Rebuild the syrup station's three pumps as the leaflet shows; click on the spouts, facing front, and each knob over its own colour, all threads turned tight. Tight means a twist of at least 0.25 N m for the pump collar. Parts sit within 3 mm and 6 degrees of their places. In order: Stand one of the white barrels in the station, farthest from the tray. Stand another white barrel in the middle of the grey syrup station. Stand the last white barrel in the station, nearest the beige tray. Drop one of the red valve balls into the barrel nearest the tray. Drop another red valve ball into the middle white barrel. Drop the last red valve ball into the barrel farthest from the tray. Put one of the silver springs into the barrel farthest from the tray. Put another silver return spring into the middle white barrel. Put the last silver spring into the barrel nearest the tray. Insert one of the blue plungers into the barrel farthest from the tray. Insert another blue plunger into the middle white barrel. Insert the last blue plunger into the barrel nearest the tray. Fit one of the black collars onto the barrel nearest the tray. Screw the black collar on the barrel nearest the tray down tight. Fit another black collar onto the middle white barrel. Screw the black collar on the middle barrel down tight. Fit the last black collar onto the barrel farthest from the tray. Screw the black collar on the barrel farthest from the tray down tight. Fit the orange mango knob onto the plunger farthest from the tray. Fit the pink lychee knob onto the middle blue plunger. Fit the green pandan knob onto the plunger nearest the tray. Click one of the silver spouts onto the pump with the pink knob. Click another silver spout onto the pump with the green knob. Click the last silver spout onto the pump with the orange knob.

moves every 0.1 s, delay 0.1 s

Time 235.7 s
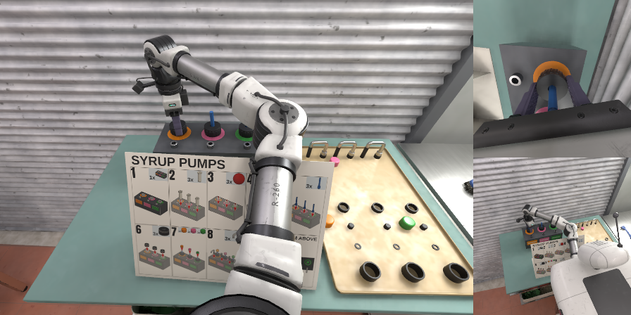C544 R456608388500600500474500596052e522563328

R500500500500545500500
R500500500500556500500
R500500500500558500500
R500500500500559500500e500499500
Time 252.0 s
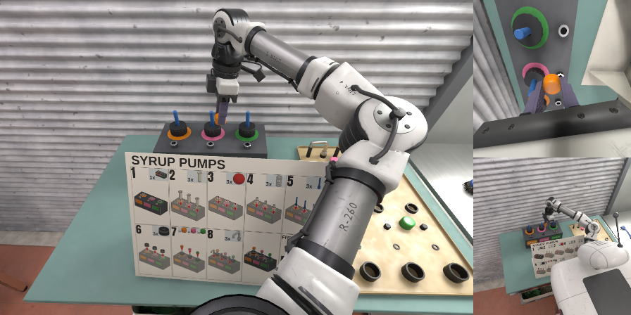C544 R488590377485599497521500402029e555552310

R446488517500498500500
R445490516
R446491515501498501500
R453493514
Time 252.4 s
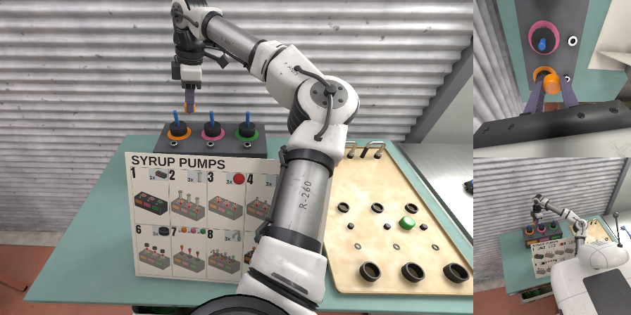C544 R465586384485599496523499403029e536549320

R463496511
R479498507
hold
R501500500500500500500
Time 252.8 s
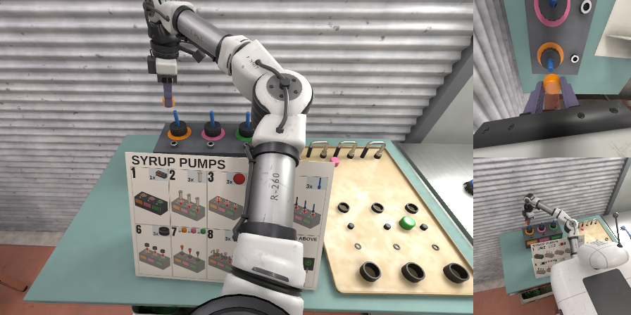C544 R453584388485599496524500403029e520548324

R501500499
hold
hold
R505506501
R509513502
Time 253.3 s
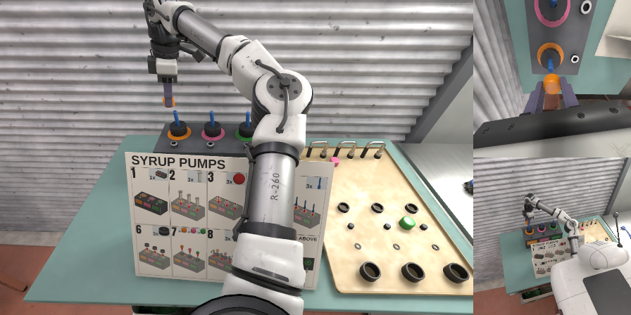C544 R453584388485599496524500403029e520548324

R508517502
R503515501
R500509500
hold
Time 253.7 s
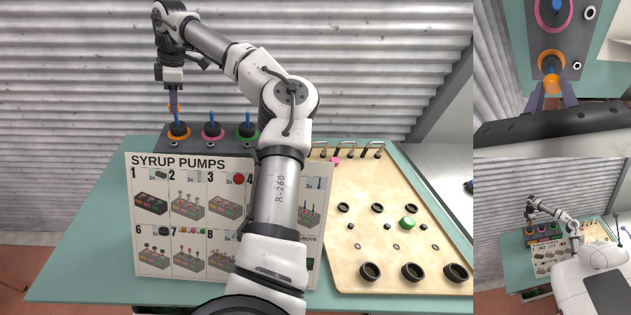C544 R455590388485599496524500403029e523551324

hold
hold
R500504500
R500508500
R500510500
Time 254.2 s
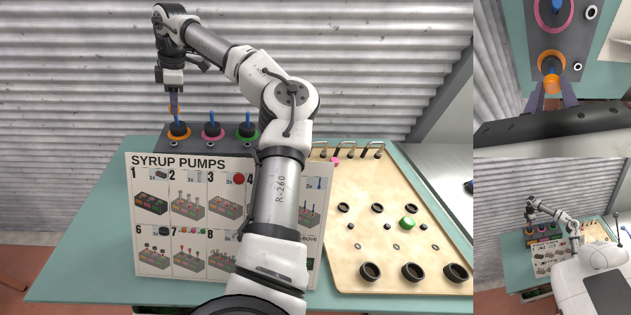C544 R455591388485599496524500403029e524551325

R501511500
hold
R500511501
hold
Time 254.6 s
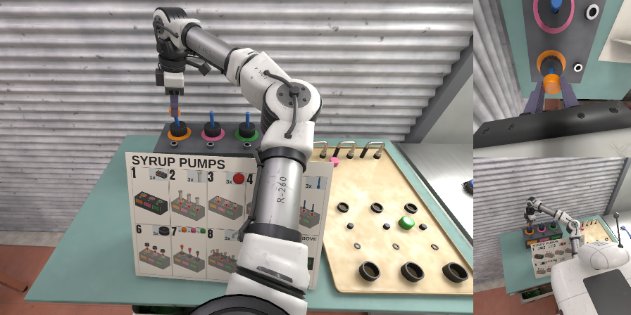C544 R455592388484599497524501403030e525552325

hold
R501502501
R501492501
R500483501
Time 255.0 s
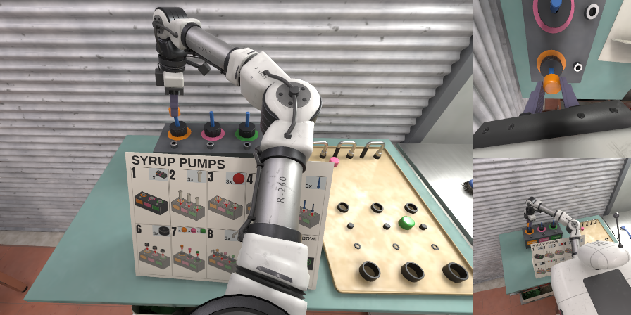C544 R455592388484599497524501403029e524552325

R500478500
R500482499
R500489500
hold
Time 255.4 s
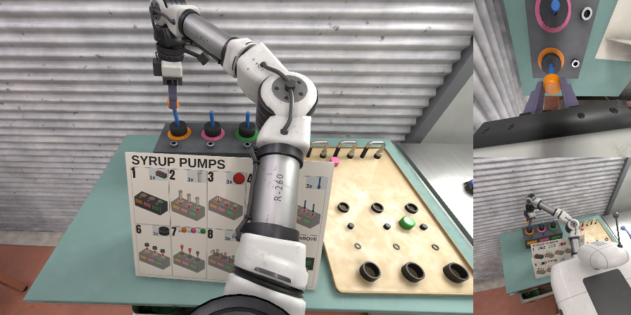C544 R455585388485599496524500403029e522549324

hold
hold
R500506500
R500514500
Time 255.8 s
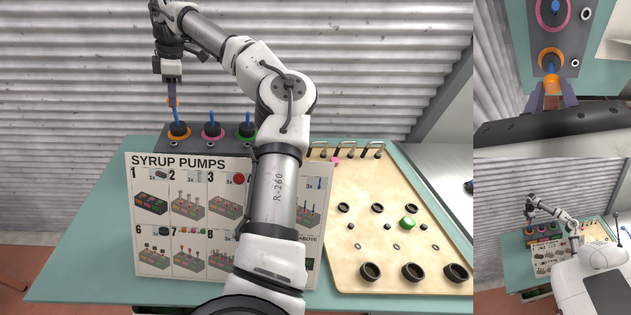C544 R455584388485599496524500403029e522548324

R500520500
R500519500500500500516e505512503
R500511500
hold
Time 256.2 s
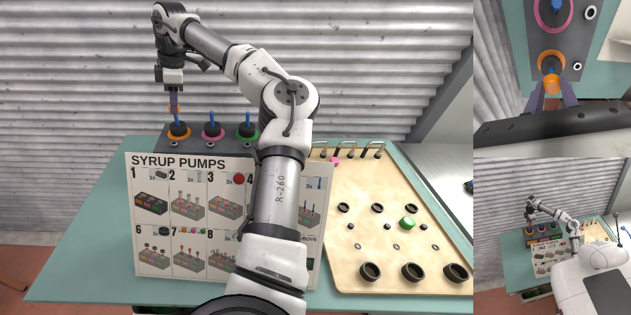C544 R455591388485599496524500403029e524552325

R500500500
hold
hold
R500483500
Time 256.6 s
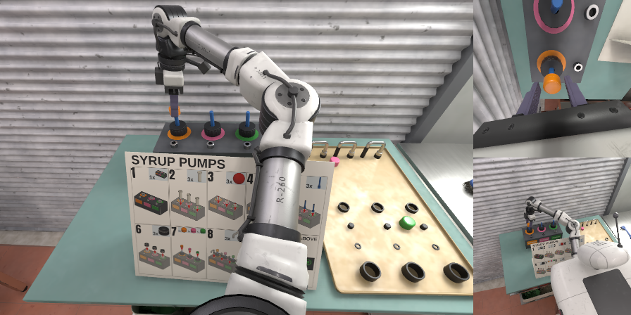C544 R455592388485599496524500403045e524552325

R502467499500499500500
R512463498500497499500
R525474498500494499500
R541490499500491499500
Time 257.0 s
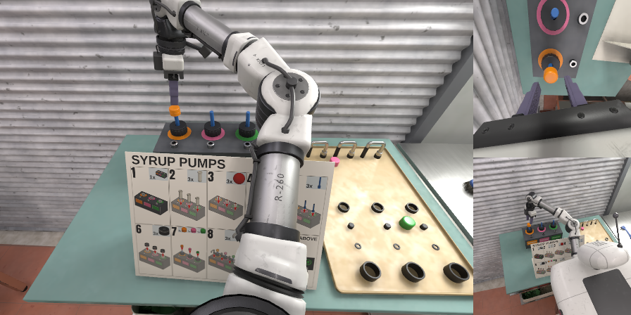C544 R458580388486599496527500404045e522548324

R552504498501488498503
R558511498501487498500
R559512498501487498500
R559512498500487498500
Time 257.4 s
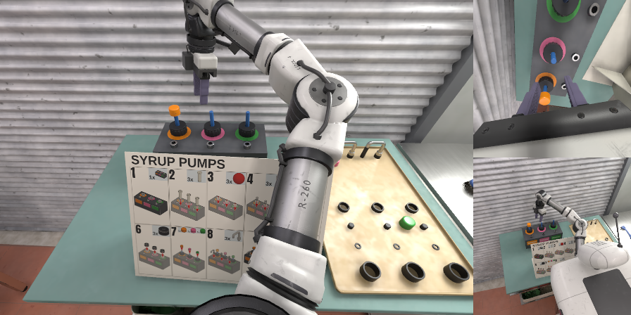C544 R479581387488599495543501410045e535547320

R559512497500487498500
R559512498501487498500
R559512498501487498500
R558515498501487498500
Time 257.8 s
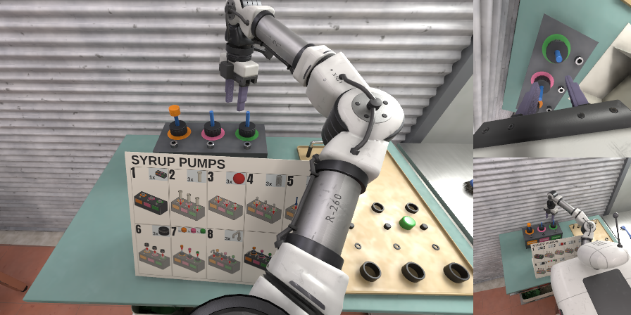C544 R504586386492600494559500419048e549550313

R557518498501487498500
R556521498501488498500
R555523498501488498500
R554526498502488499500
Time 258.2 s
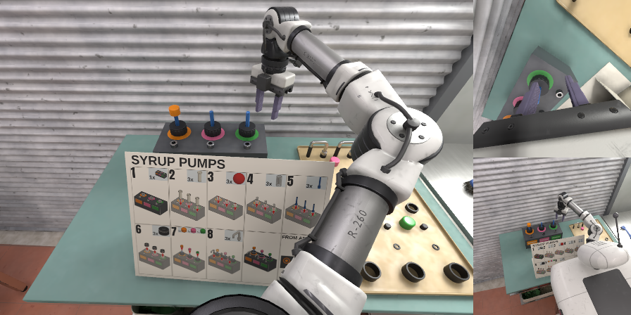C544 R527594385495600495572500431048e560554307

R552527499502488499500
R552529499501489499500
R552529499501489498500
R552530499502488499500
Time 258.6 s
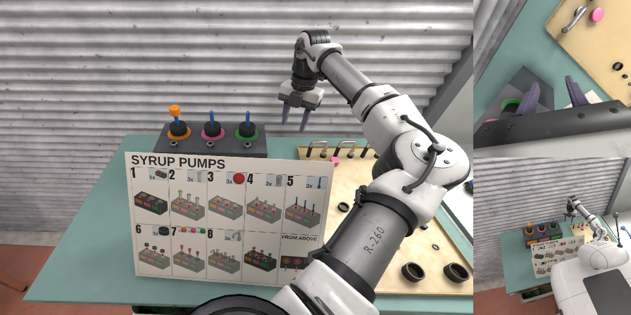C544 R549605385497600496583500444048e569560301

R552529498502488499500
R552529498502489499500
R551529499502489499500
R552529499502488499500
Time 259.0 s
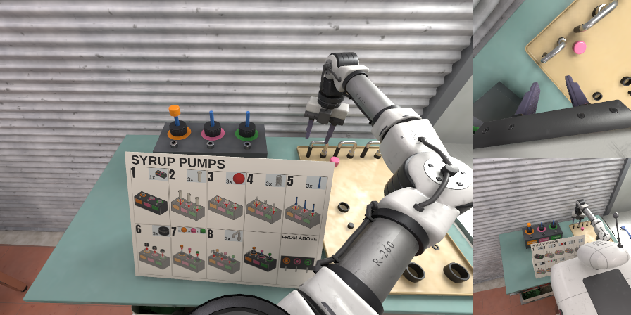C544 R570617384499600498591500459048e574567296

R549529499502489499500
R537529499501492499500
R523529499501495499500
R510519500
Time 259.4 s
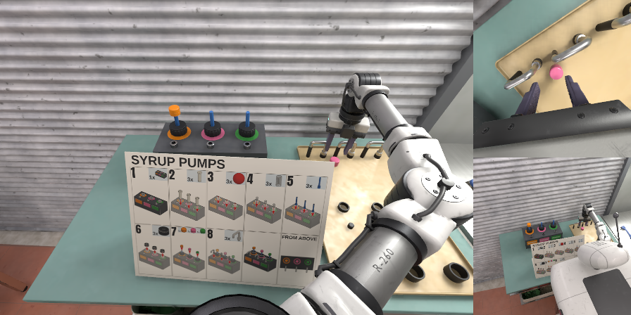C544 R588630384500600499596500472048e576573294

hold
hold
hold
hold
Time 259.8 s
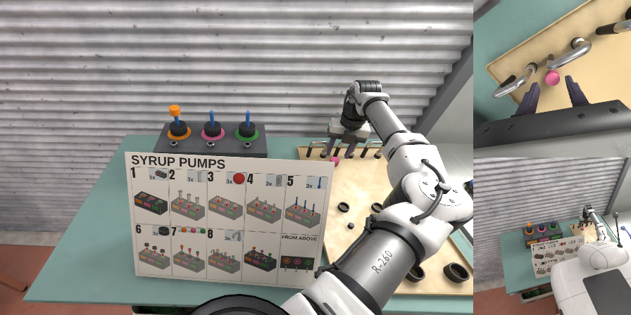C544 R589633384500600500596500473048e577576294

R500508500
R500516500
R500520500
R499517500
R499511499
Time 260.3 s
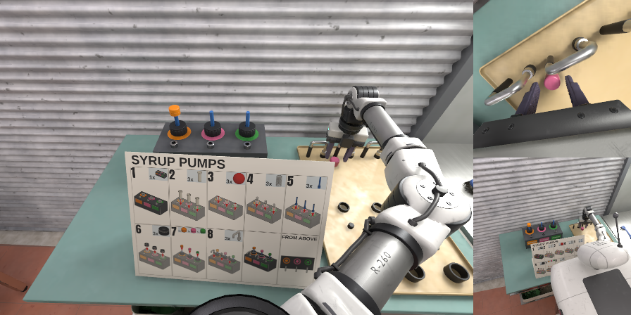C544 R589638384500600500596500473048e577578294

hold
hold
R500500501500500500460
R500500501500500500460
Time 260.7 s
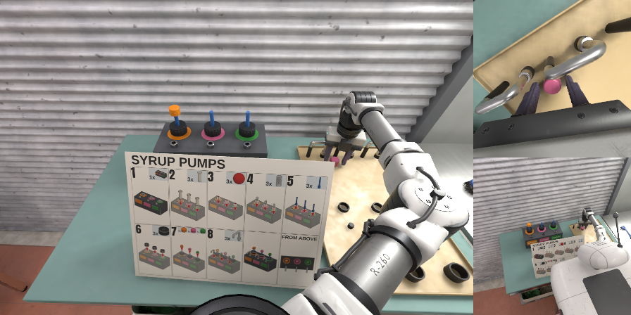C544 R589641383500600500596500473048e577579294

R500501500500500500460
R500501500500500500460
R500500500500500500469
hold
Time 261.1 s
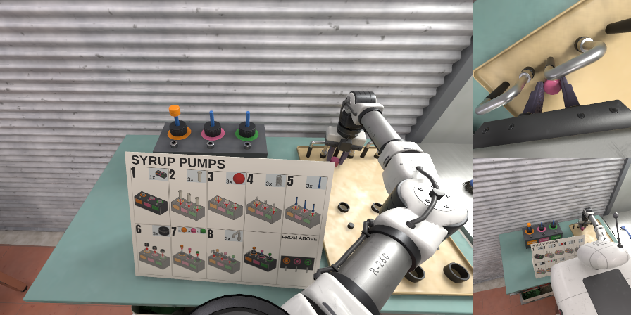C544 R589641384500600500596500473030e577579294

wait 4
R496483500
R490466500
R475458500e500482499
R462462500e499484500
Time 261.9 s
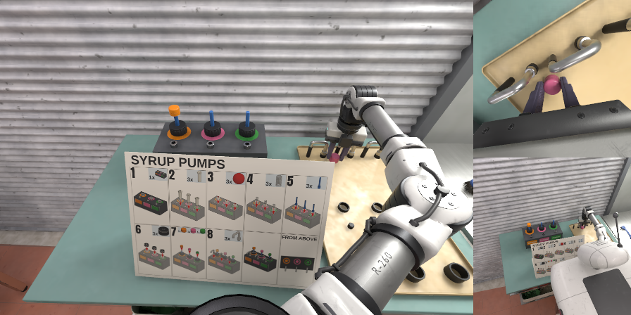C544 R587634384500600500596500473030e577576293

R453465500e498484500
R450466500
R449468500
R449468501
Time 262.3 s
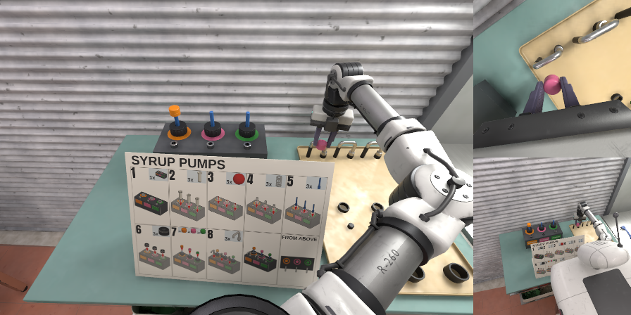C544 R570620384500600500596500473030e576570293

R449468501
R449468500
R449468500
R450468500
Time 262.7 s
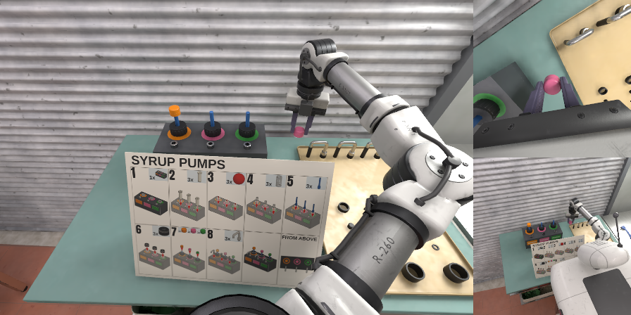C544 R549606384500600500596500472030e572562297

R449468501500499500500
R449470500
R447473501
R445477501
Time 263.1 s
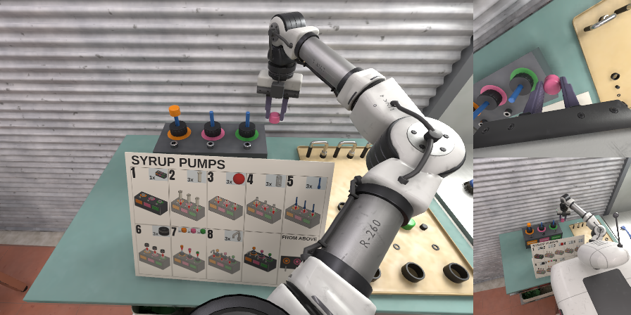C544 R528593384500600500596500473030e564555303

R443483501
R441488500
R441493501e469497520
R442496501e468499520
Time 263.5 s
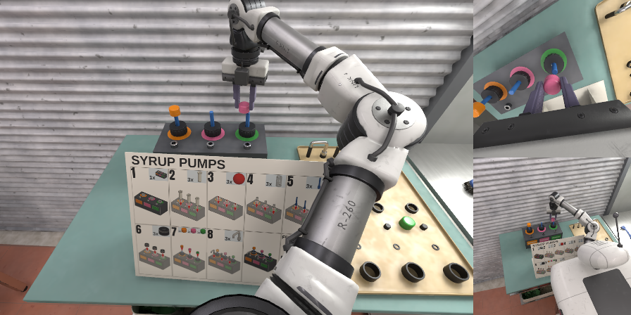C544 R505586384501600500596500473030e553550311

R449498501
R459498500
R476498500
hold
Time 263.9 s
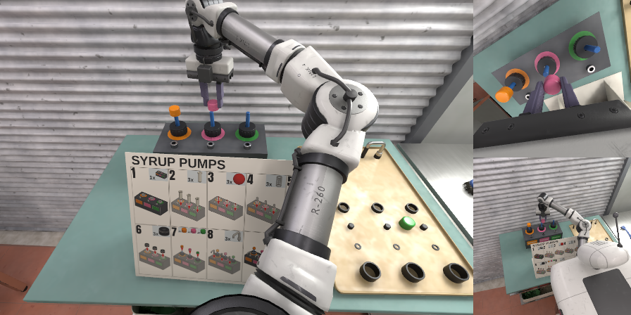C544 R484584384501600500596499473030e540549318

hold
hold
hold
hold
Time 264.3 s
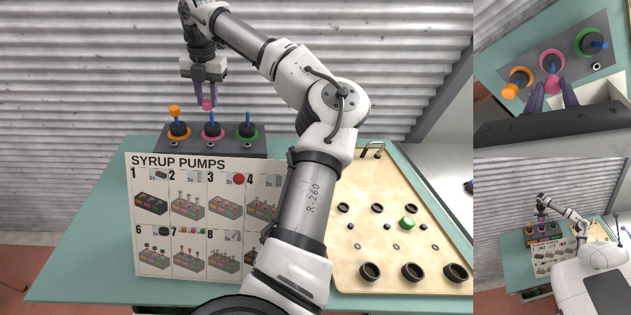C544 R481584384500600500596500473030e539549318

R504506506
R507512511
R505516510
R502514505
R500509501
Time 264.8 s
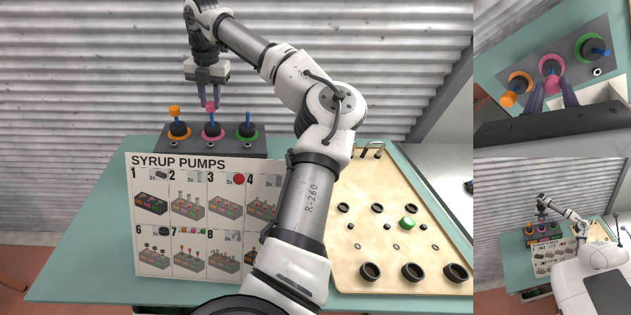C544 R483588387500600500596500473030e539551319

hold
hold
hold
R500503500
R500507500
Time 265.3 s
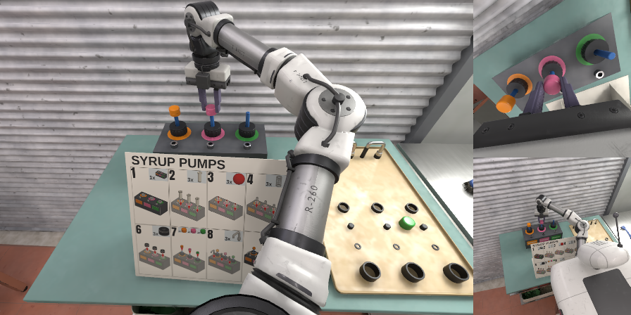C544 R483590388500600500596500473030e539552319

R500511500
R500511500
hold
R500511501
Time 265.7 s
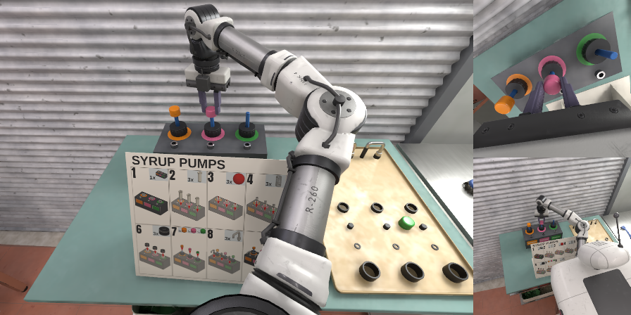C544 R483592388500600501596500473030e540553320

hold
hold
R500502501
R500492501
R500484501
